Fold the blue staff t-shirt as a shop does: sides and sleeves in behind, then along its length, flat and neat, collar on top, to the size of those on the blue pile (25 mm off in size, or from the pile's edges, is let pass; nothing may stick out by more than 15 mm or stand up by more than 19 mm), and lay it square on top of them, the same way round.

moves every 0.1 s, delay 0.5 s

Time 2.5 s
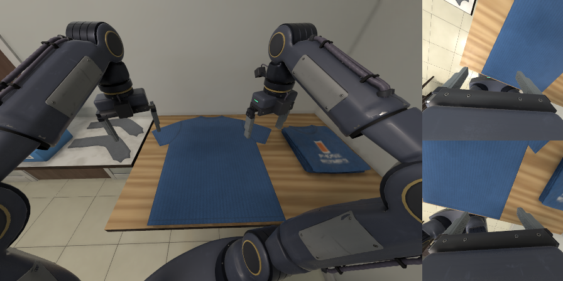C542 R543571342500600499593500537110e568538272 L445571338500600499593500537110e433539265 E478542

R492501505501500500497 L500502495500501500497
R485502509502499501494 L501504490500501500494
R479502513503499502500 L501506487500501500500
R477503515503499502500 L501507486500502500500
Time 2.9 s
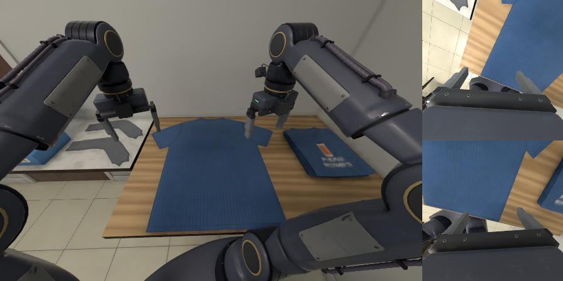C542 R543571342500600500593500537110e568538272 L445570338500600500593500537110e433539265 E478542

R476504516504499502495 L501508486
R474506517504499502490 L501509485500502500490
R471507519504499502500 L501510483500502500500
R469507520505498502495 L501510483500502500495
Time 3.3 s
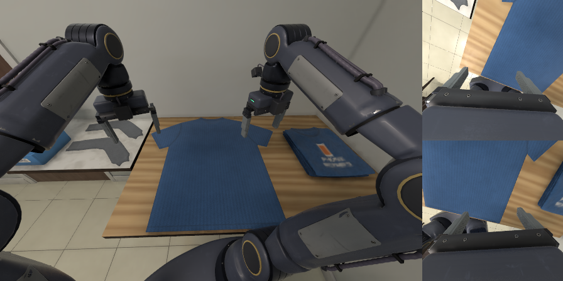C542 R539571344499600501593500538110e568538275 L445571336500600500593500537110e432538264 E478542

R467508521505498502500 L501512482500503500500
R465509522505498502494 L502513482500503500493
R464511523506499503500 L501514481500503500500
R464512523506499503493 L501514482500503499494
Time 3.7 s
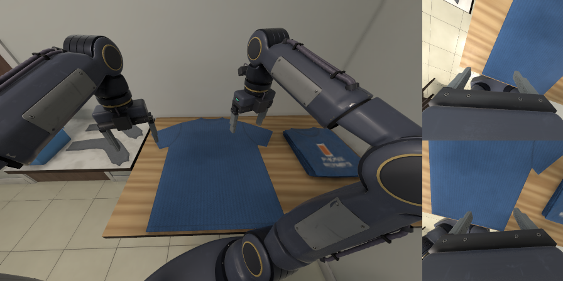C542 R529574352497600506592501539094e566538282 L445575331500600500594500534094e429537257 E478542

R462513524506498503500 L502515482500503499500
R460514525506498503494 L502517482500503500493
R460515525506498503500 L502518482500503500500
R459515524506498503493 L502518482500503500493
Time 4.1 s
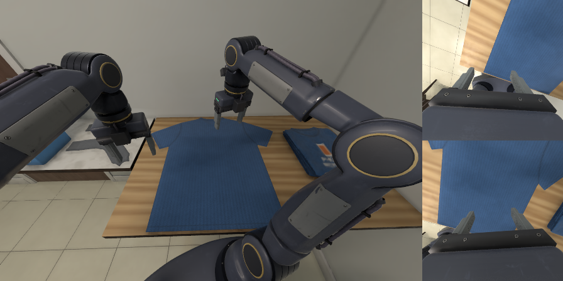C542 R515578362494599512591500542083e562538292 L446581323500600500595501530082e427536249 E478542

R459517524507498503500 L502518483500503500500
R459518524507498504493 L502519484500503500493
R459518524507498504500 L502519485500503500500
R460518523507498503494 L502519486500504500494
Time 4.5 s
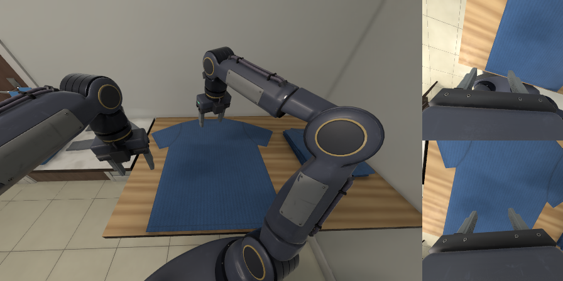C542 R498584373490597520590501544070e556540303 L447588316500600500597500526069e424535241 E478542

R460519523506498503500 L502520487500504500500
R461518522506498503500 L501520489500503500500
R461520522506498503500 L502520489500503500500
R462520520506498504495 L502520489500503500495
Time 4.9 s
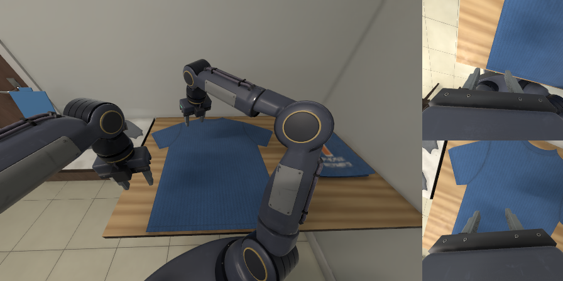C542 R480591384485595528589500546056e546543314 L448596309500600500598500521055e422536235 E478542

R464521519506498504500 L502520490500503500500
R465522518505498503500 L502520491500503500500
R467523517505498503500 L502520492500503500500
R469523516505498503497 L502519493500503500496
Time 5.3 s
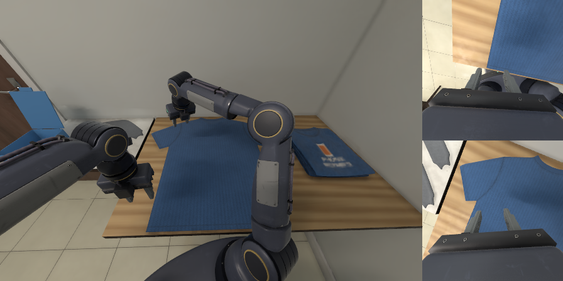C542 R463600394480591536587500549050e535549323 L448605304500600500599500516049e421536231 E478542

R470522515505498503500 L502518494500503500500
R471521514504498502500e478524512 L501518494500503500500
R474520512504498502500 L501517495500503500500
R476520511504499503497 L502516495500502500497
